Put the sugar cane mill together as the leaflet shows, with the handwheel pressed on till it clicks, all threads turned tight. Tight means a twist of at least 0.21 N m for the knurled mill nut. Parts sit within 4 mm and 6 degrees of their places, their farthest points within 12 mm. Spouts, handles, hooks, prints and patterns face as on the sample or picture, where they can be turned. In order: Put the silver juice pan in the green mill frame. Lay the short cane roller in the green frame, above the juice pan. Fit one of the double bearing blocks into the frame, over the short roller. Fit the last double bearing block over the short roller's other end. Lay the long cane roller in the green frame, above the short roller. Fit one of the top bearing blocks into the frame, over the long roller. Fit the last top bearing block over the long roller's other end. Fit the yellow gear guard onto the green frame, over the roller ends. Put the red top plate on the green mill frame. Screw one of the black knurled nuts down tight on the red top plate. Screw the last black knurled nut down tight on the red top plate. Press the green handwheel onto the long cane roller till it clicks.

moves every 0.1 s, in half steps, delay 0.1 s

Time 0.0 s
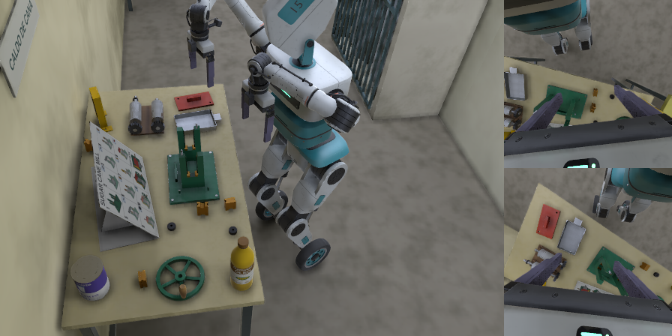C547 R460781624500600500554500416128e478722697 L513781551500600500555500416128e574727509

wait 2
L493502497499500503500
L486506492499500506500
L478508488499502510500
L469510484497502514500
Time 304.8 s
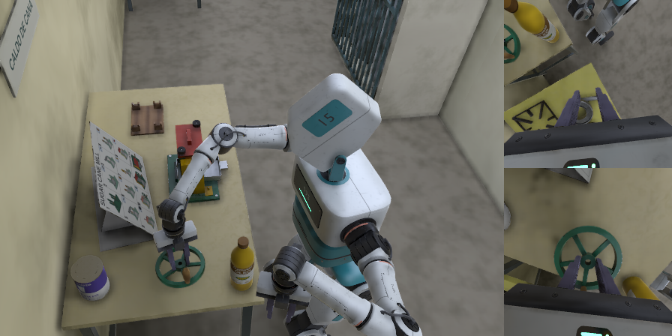C547 R453846453505599491589500546037e485767523 L529797385500600500598500480039e593759358

R504470521483466496500
R502472522482466497500
R503472524483468499500
R505472523483468499500
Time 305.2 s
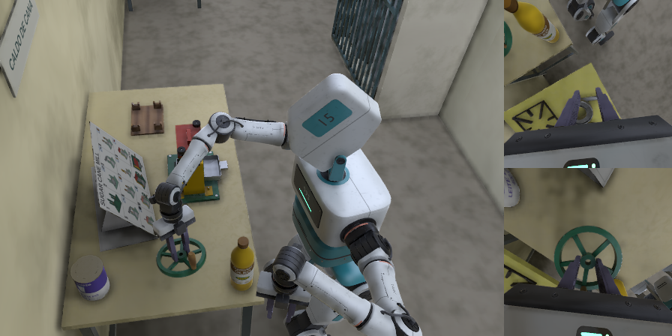C547 R453841458510597480574506567037e483767535 L529797385500600500598500480039e593759358

R504472521481468500500
R504474521481468500500 L500500500
R504472521481468503500
R505472523481468503500
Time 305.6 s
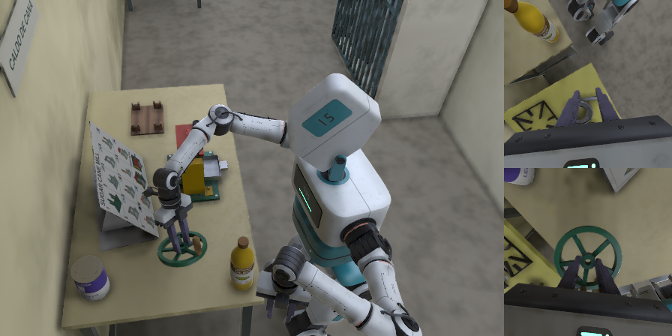C547 R454835462516594470555517582037e482768546 L529797385500600500598500480039e593759358

R505472523479468504500
R505472523479468504500
R505472523479470504500
R502472522478470507500
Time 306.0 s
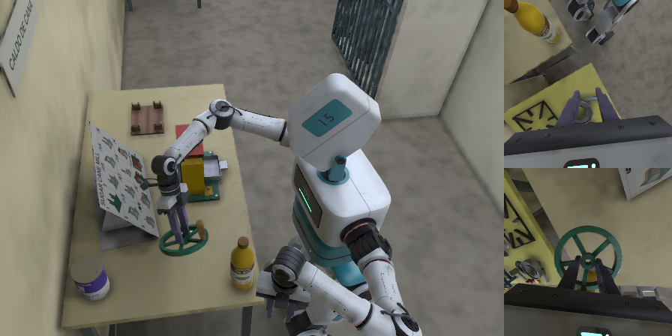C547 R455829467521589460533532589037e482770556 L529797385500600500598500480039e593759358

R502472522478470507500
R505470523478472507500
R505470523476472508500
R505472523475472509500
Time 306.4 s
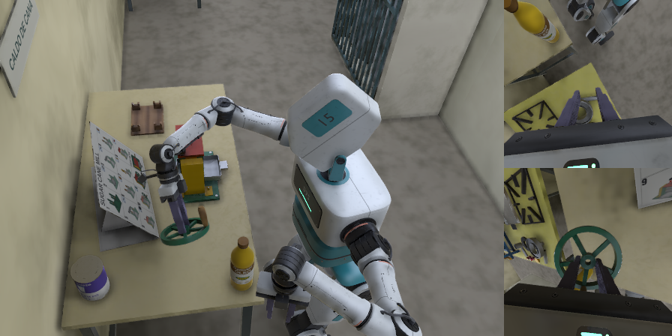C547 R456824472526583451510548587037e483774565 L529797385500600500598500480039e593759358

R503472524476472510500
R502470522476474510500
R504470521476474510500
R503472524474474511500
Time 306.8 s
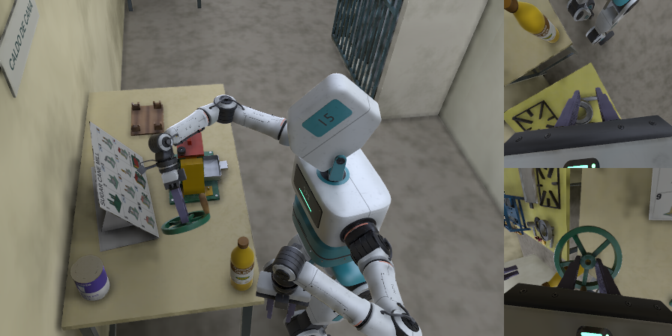C547 R457818477531575442488563576037e485777572 L529797385500600500598500480039e593759358

R503472524475476513500
R503472524474478514500e509508525
R505470523474476514500e509510522
R503470524474478514500e507512519
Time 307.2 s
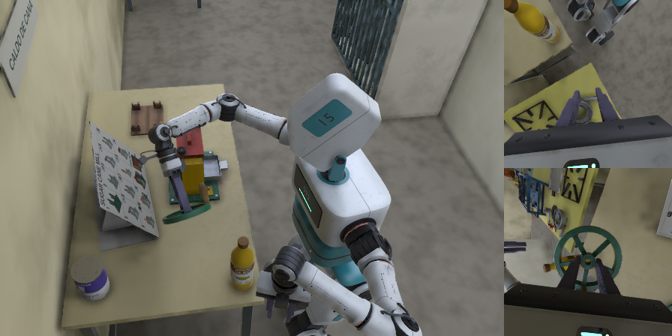C547 R457812483535567434468574558037e487780578 L529797385500600500598500480039e593759358

R503470524474480514500e507512519
R503470524472480515500e511512521
R503470524472480515500
R503470524473480517500
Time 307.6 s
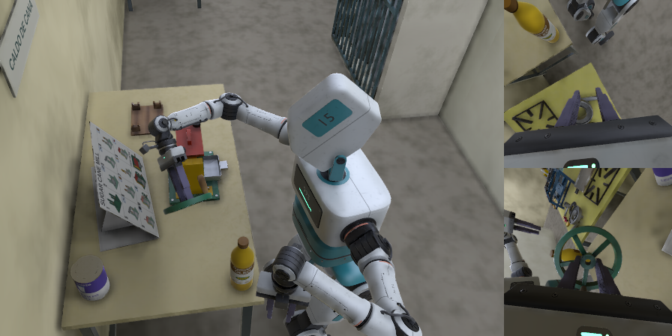C547 R458806488539557427451579536037e489783582 L529797385500600500598500480039e593759358

R503470524473482517500
R503472524471484518500
R503470524471484518500
R503470524471484518500
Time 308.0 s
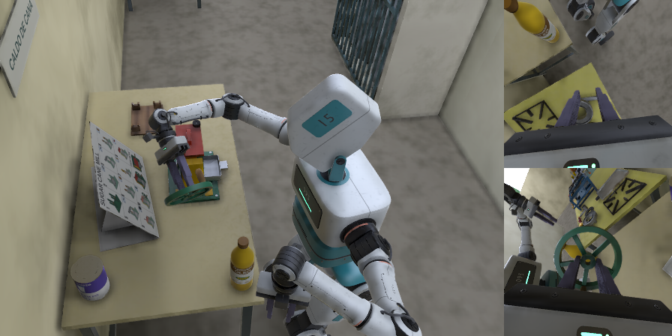C547 R459800493541547422436576512037e491786586 L529797385500600500598500480039e593759358

R503470524471486518500
R503470524470486519500
R503470524470488519500
R503470524471488521500
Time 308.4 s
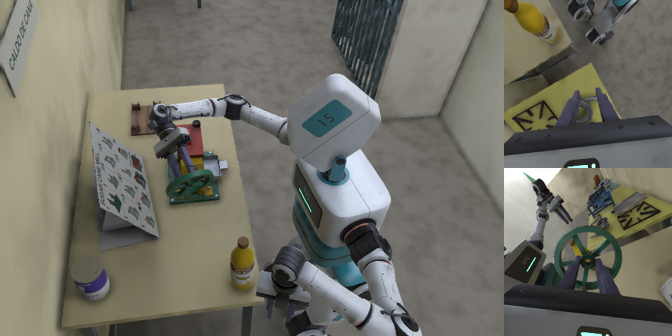C547 R459794498544535417425565487037e493789589 L529797385500600500598500480039e593759358

R504470526471490521500
R502470525471490521500
R502470525471492521500
R503468524470492519500
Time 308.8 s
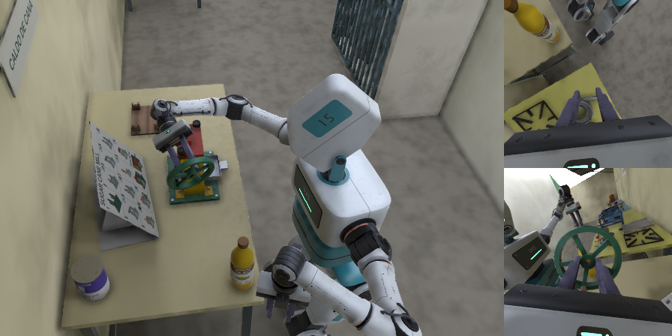C547 R460787504546524414417547469037e495791591 L529797385500600500598500480039e593759358

R503470524468494520500
R502470525469494522500
R503470527471496521500
R503470524471498521500e510502512
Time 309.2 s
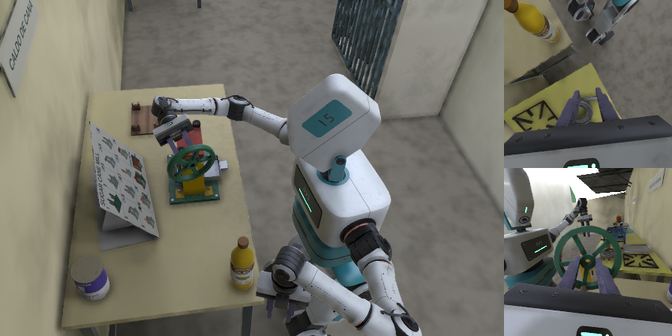C547 R460781510547511413413524456037e496793593 L529797385500600500598500480039e593759358

R502476522472498520500
R502482518477498517500
R502494511485498510500
R501504506492500505500
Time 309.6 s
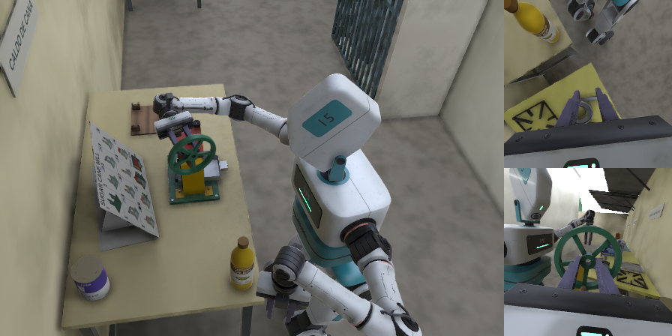C547 R460777514547501412412503453037e498795595 L529797385500600500598500480039e593759358

R500506504
R501500502498500501500
hold
hold
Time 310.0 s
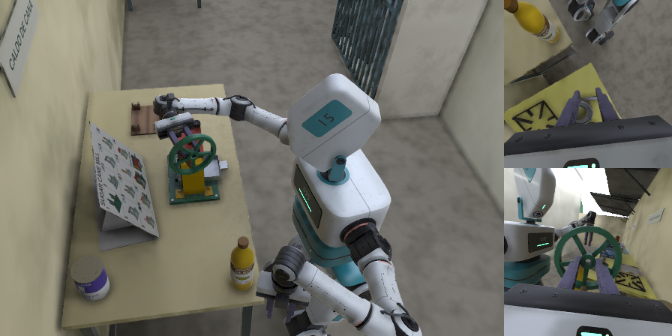C547 R461778515547500412412500453037e499796595 L529797385500600500598500480039e593759358

B500500498
B500500494
B500500487
B500500479
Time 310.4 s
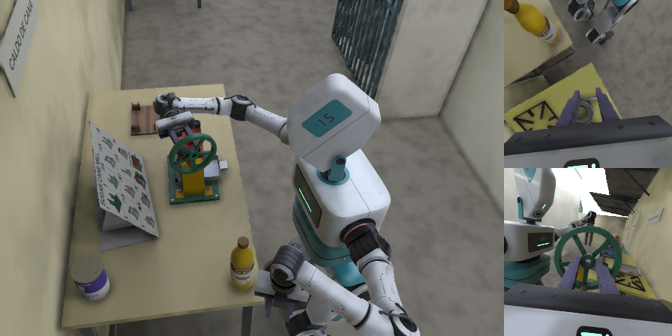C547 R461778516546500411411500454037e499796596 L528797386500600500598500479039e592759358

B500500472
R499498503 B500500466
L498500501 B500500459
B500500453
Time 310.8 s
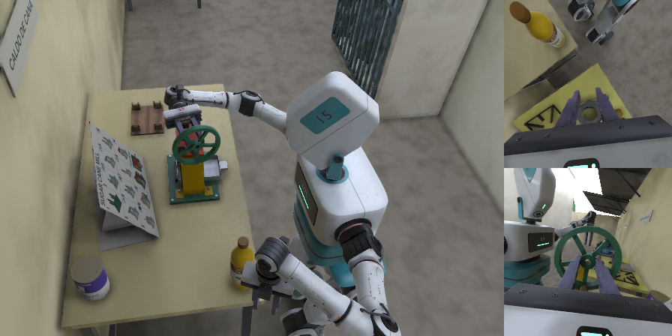C547 R464778528538500408408500462037e508796603 L518797392500600500595500470039e581759358

B500500447
R503496501 B500500442
B500500437
B500500433
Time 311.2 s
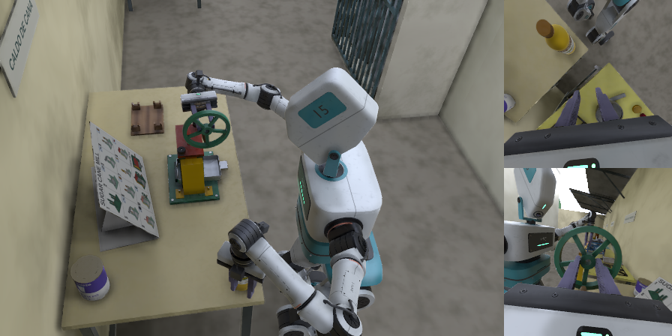C547 R472778548522500402402500478037e527796614 L502797405500600500589500455039e560759361

B500500429
B500500425
R501498502 L501500502 B500500422
B500500420
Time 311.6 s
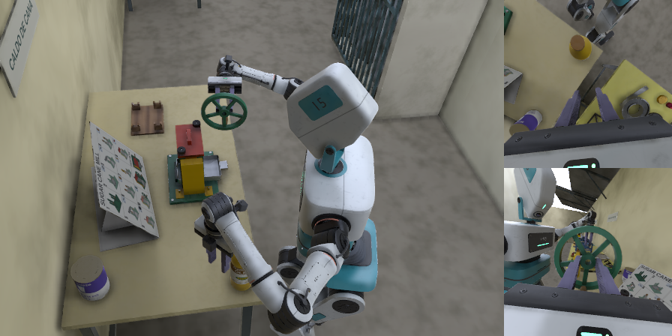C547 R487778573500500400400500500037e555795624 L485797426501600500577499436039e532759370

B500500419
B500500418
B500500417
R502498499498500501500 B500500417
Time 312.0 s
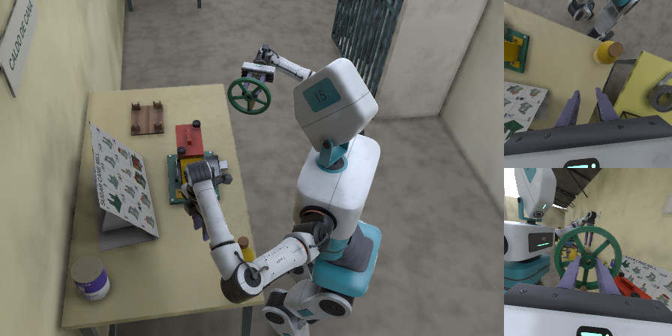C547 R511778596475500403403500525037e589795629 L472797454501600500558499419039e504759388

B500500418
B500500419
B500500421
R499498498 B500500424
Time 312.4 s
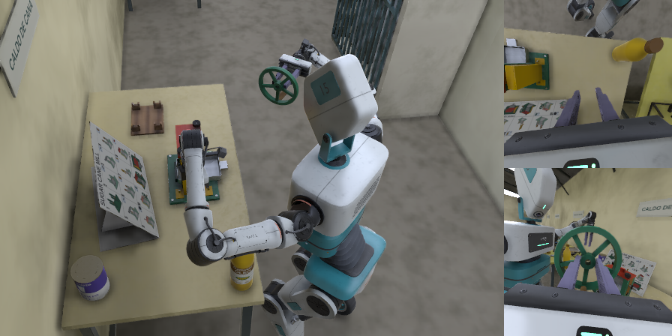C547 R539778612451500413413500549037e623796624 L466797484500600500536499407039e481759413

B500500427
B500500431
B500500435
B500500440
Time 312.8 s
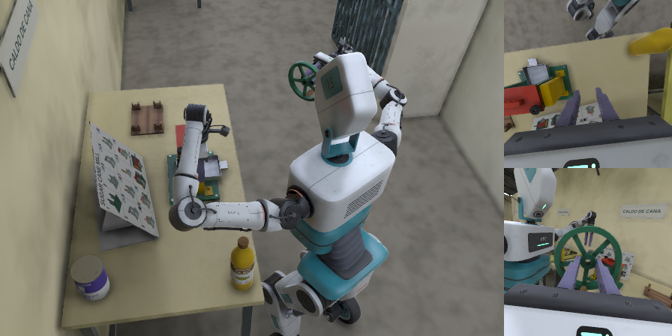C547 R566778620433500425425500567037e652796613 L468797511500600499515499401039e465759439

L499500498 B500500445
B500500451
B500500456
R497496499 B500500462
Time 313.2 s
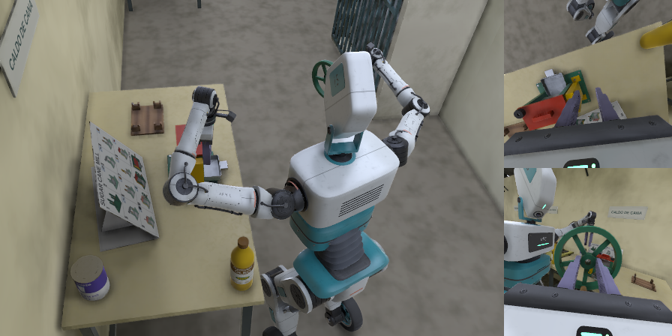C547 R588778621422500437437500578037e672796600 L472797530500600499499499400039e458759460

B500500469
L499500498 B500500477
B500500483
R497498499 L498500497 B500500490
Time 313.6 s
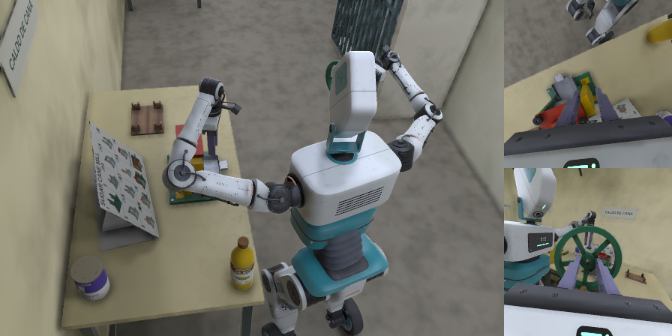C547 R599778621417500444444500583037e682796592 L476797540500600499490500401039e456759473

B501500496
B509500500
L500500500 B521500501
L499500503500500500500 B534500501
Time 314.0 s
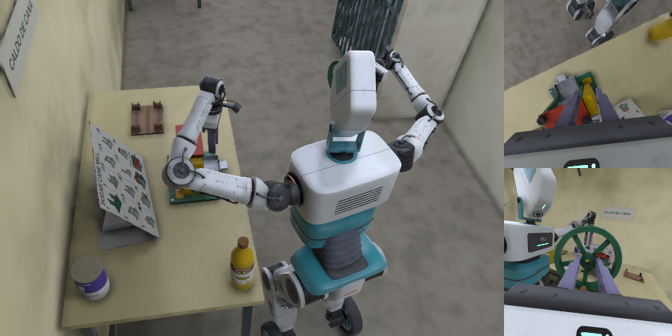C547 R599778623416500445445500584037e683796591 L476797543500600500489500401039e455759477

B545500500
B554500500
L499502503 B559500500
B562500500
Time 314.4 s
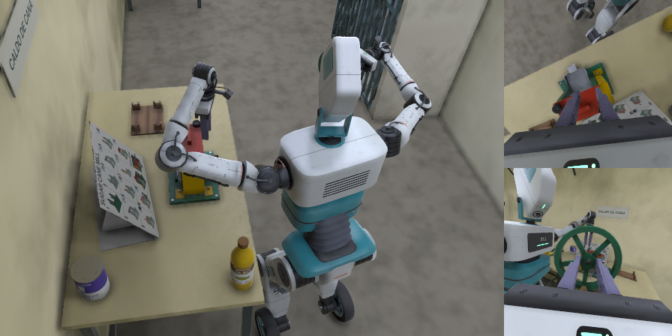C547 R591778642416500445445500584037e675796608 L467797562500600500489500401039e447759493

B562500500
B559500501
B553500501
B544500500
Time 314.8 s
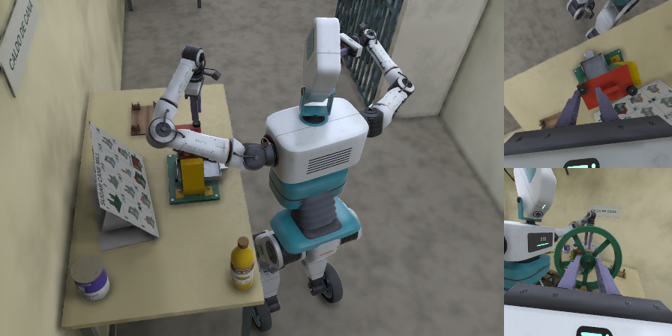C547 R579778667417500445445500583037e664796633 L456797587500600500489500401039e437759518

B533500500
B522500500
hold
B501500504
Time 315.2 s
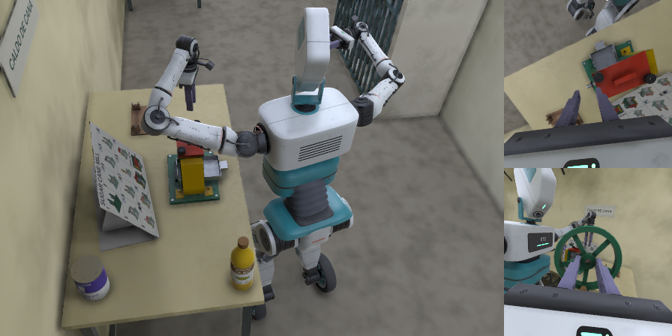C547 R574778679417500445445500583037e658796648 L451797599500600500489500401039e430759532

B499500511
B500500520
L497502499 B500500529
R497498499 B500500537
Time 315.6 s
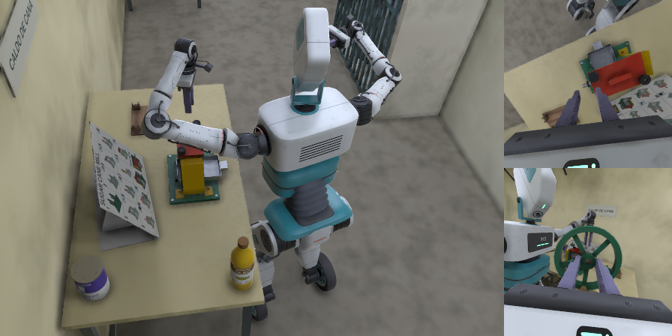C547 R569778679419500441441500581037e655796651 L449797594500600500493500400039e431759528

B500500545
B501500552
L499500498 B501500558
B500500564
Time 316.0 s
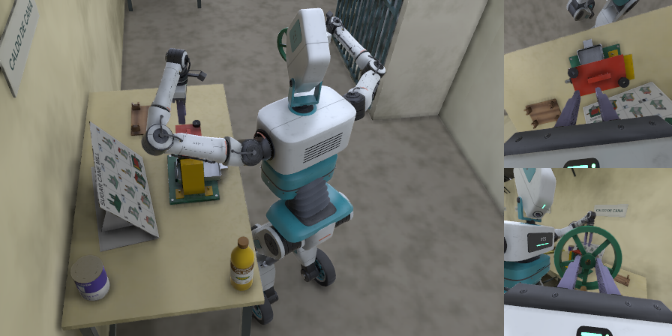C547 R550778679428500430430500572037e640796662 L444797577500600500508500400039e435759511

R499496498 B500500569
B500500573
R499498498 B500500576
B500500579
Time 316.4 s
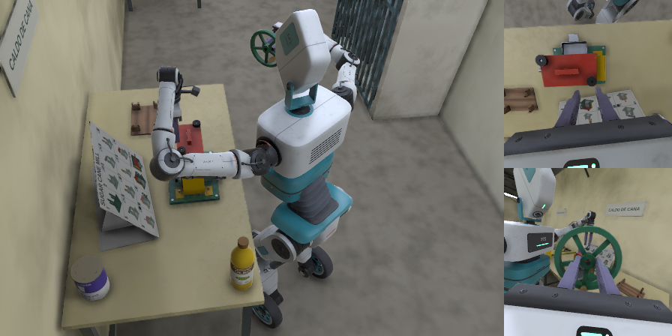C547 R522778673445500416416500555037e615796676 L441797550500600500529500404039e446759485

B500500581
B500500581
B500500580
B500500579
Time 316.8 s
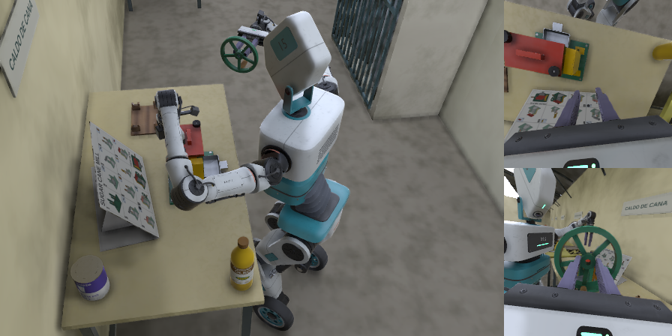C547 R493778659467500405405500533037e582796685 L444797520500600500552500414039e465759458

B500500577
B500500574
B500500570
B500500565
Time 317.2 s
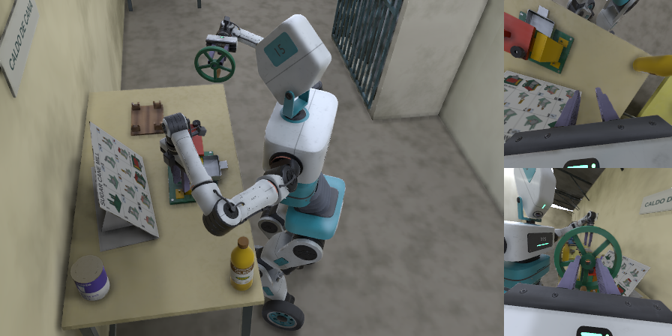C547 R470778640490500400400500510037e550796685 L454797494500600500570500429039e489759437

B500500559
B500500553
B500500546
R501498502 B500500538
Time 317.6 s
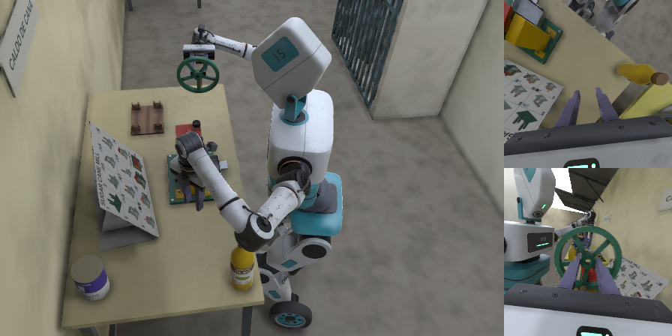C547 R455778622508500400400500492037e525796681 L466797475500600500582500442039e511759426

B500500530
B500500521
R501498502 L499498503 B500500513
hold
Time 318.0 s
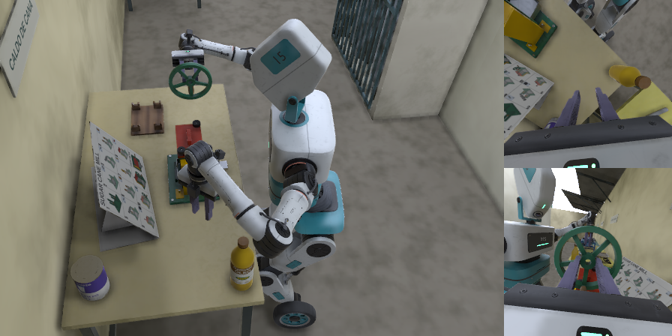C547 R450778613516500401401500484037e513796677 L472797468500600500586500449039e523759421

hold
hold
hold
hold
R500492500
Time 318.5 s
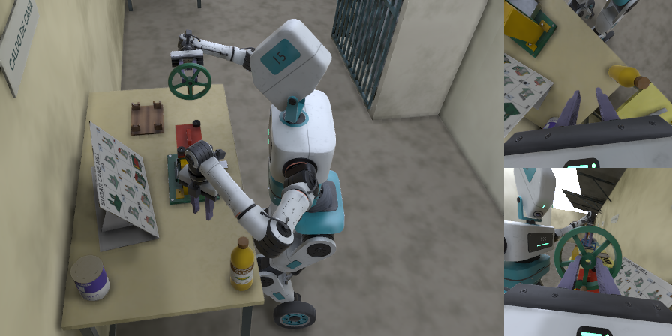C547 R450778612516500401401500484037e512796676 L472797468500600500586500449039e524759421

R499492503
R495516508
R493550511
R490576514
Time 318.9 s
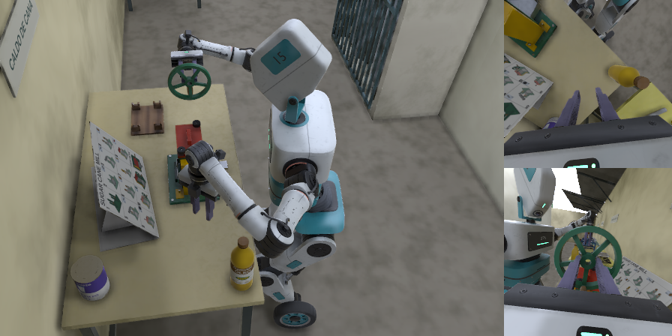C547 R449781614516500401401500484037e511796676 L473797467500600500586500449039e524759421

R489588516
R489594516
R489596516
R489596516
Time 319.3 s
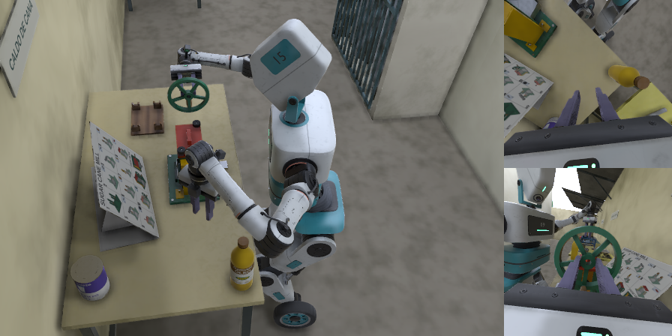C547 R446801617516500401401500484037e510802674 L473797468500600500586500449039e524759421

R489596516
R491592515
R491586513
R495566503
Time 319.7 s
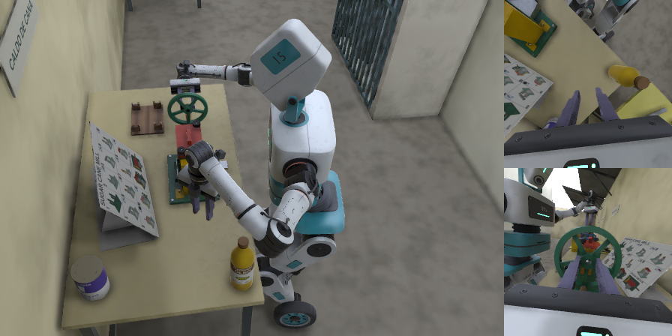C547 R444822621516500401401500484037e505810668 L472797468500600500586500449039e524759421

R497544492
R500520486
R502504485
R503498486e509492511
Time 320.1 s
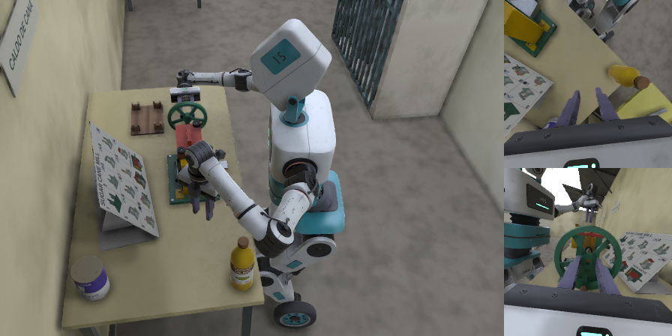C547 R443831619516500401401500484037e502813664 L472797467500600500586500449039e524759421

R501498490e509494506
R501496494
hold
hold
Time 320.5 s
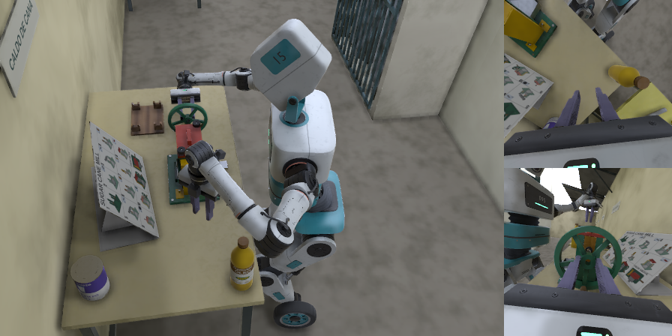C547 R444831618516500401401500484037e504813665 L472797467500600500586500449039e524759421

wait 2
R501496490
R503494479
R504492465
R505492455501500502500
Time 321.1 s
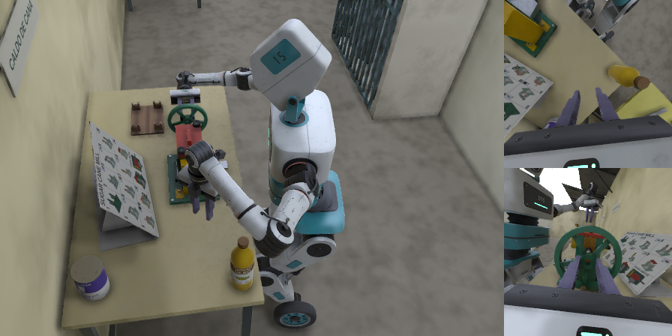C547 R444830615516500401401500484037e505813666 L472797468500600500586500449039e524759421

R507494455
R507498465
R504498476
R503496482
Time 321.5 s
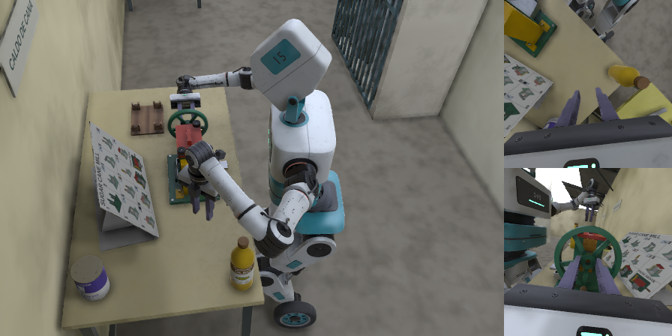C547 R445829606516501401401499484037e508814668 L473797467500600500586500449039e524759421

R504498483
R504498483
R502498485
R501498487
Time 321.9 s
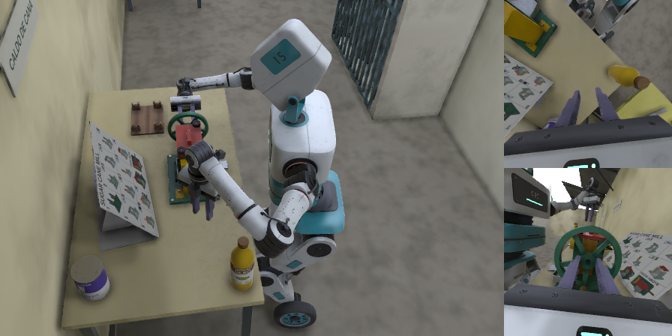C547 R446829602516501401401499484037e509814669 L473797467500600500586500449039e524759421

R502498492
hold
hold
hold
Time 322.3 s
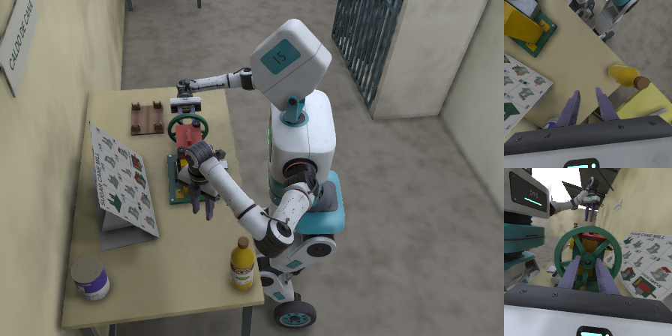C547 R446829600516501401401499484037e509815669 L473797467500600500586500449039e524759421

R501498494
R503498489
R504498483
R504498481
R505498478
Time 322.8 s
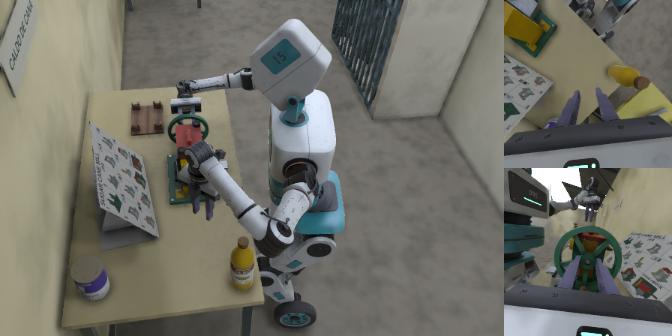C547 R446829599516501401401499484037e509815669 L472797468500600500586500449039e524759421

R505498471
R507498465
R508498460
R508498460
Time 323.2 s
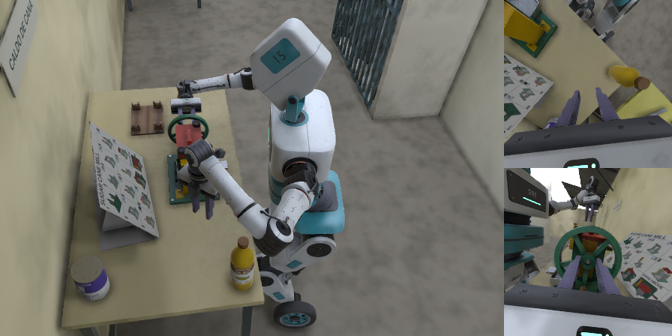C547 R446829599516501401401499484037e510815669 L472797468500600500586500449039e524759421

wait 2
R507498458
R507498455
R508498452
R509498450
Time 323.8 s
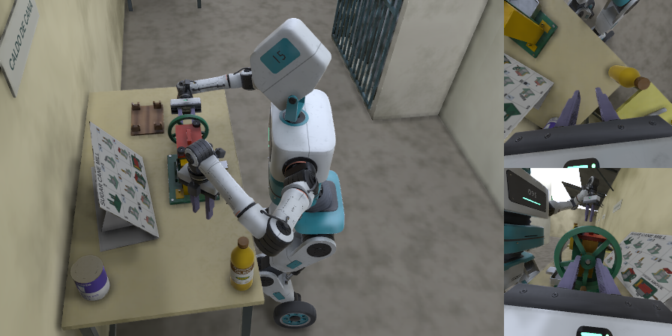C547 R446829599516501401401499484037e509815669 L472797468500600499586500449039e524759421

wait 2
R507498455
R507498462
R505498471
R503498479
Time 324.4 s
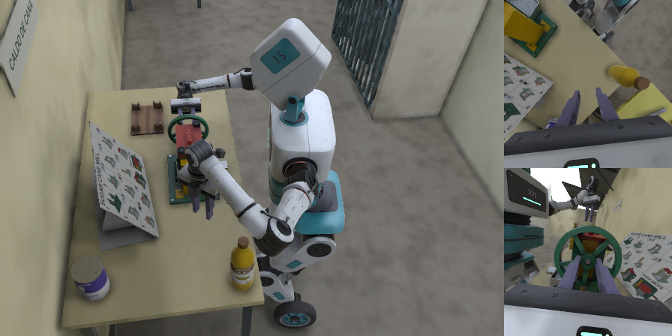C547 R446829599516501401401499484037e509815669 L472797468500600500586500449039e524759421

R501498487
R500498496
R500498504 L500500500
R499498510
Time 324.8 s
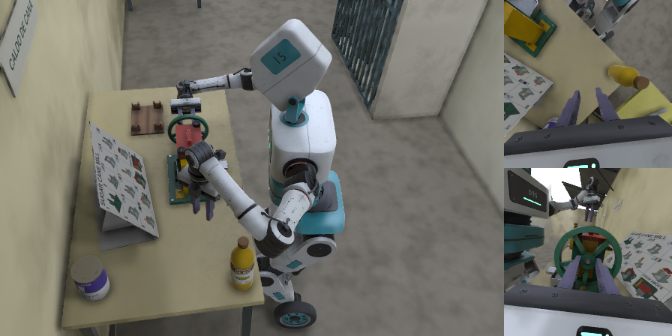C547 R446829599516501401401499484037e509815668 L473797467500600500586500450039e524759421

hold
R500498507
L500500500
hold
R500500507500500500510
R499500506 L502500499
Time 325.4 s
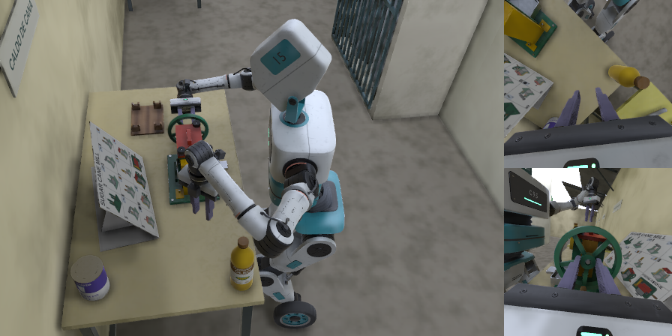C547 R446829599516501401401499484037e509815668 L472797468500600500586500449039e524759421

hold
hold
hold
hold
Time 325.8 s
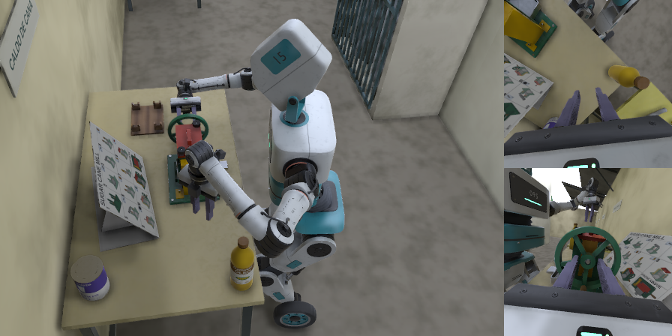C547 R446829600516501401401499484047e509815668 L473797468500600500586500449039e524759421

hold
R500500507
R497500518
R493500535
R491500550
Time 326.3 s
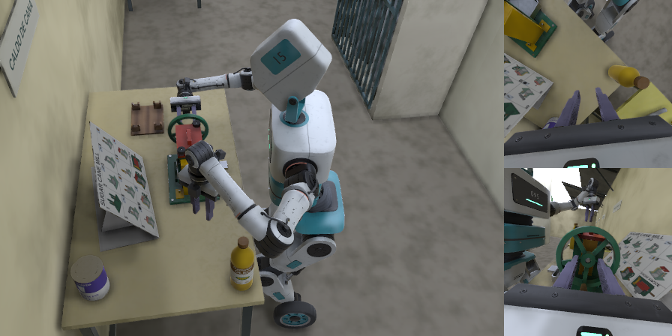C547 R446829603516501401401499484047e509815668 L473797467500600500586500449039e524759421

R490500563
R488496571
R489482566
R492466555e473470491
